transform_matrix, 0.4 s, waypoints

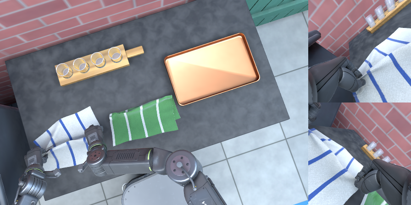R 555 73 51, 3 1 -100, 100 3 3, 0, tips 13 36 102, 17 46 106, 4 48 104, -11 41 103, -23 43 92. L 569 284 47, 1 -1 -100, -100 -5 -1, 0, tips 13 -32 103, 14 -44 106, 4 -45 105, -11 -39 103, -23 -40 92. Base. Camera 494 -160 1125, 8 -3 -100, -41 -91 0
right matrix: -0.030 0.999 0.027 0.555 1.000 0.030 0.007 0.073 0.006 0.027 -1.000 0.051; gripper: 0.000; thumb: 0.013 0.036 0.102; index: 0.017 0.046 0.106; middle: 0.004 0.048 0.104; ring: -0.011 0.041 0.103; little: -0.023 0.043 0.092
left matrix: 0.046 -0.999 0.013 0.569 -0.999 -0.046 -0.006 0.284 0.007 -0.012 -1.000 0.047; gripper: 0.000; thumb: 0.013 -0.032 0.103; index: 0.014 -0.044 0.106; middle: 0.004 -0.045 0.105; ring: -0.011 -0.039 0.103; little: -0.023 -0.040 0.092
base: 0.000 0.000 0.000

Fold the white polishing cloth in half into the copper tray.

right matrix: -0.030 0.999 0.027 0.556 1.000 0.030 0.007 0.073 0.006 0.027 -1.000 0.058; thumb: 0.014 0.043 0.100; index: 0.017 0.035 0.102; middle: 0.004 0.046 0.103; little: -0.023 0.043 0.091
left matrix: 0.046 -0.999 0.013 0.569 -0.999 -0.046 -0.006 0.283 0.007 -0.012 -1.000 0.053; thumb: 0.015 -0.052 0.095; index: 0.016 -0.030 0.100; middle: 0.004 -0.039 0.103; ring: -0.011 -0.039 0.102
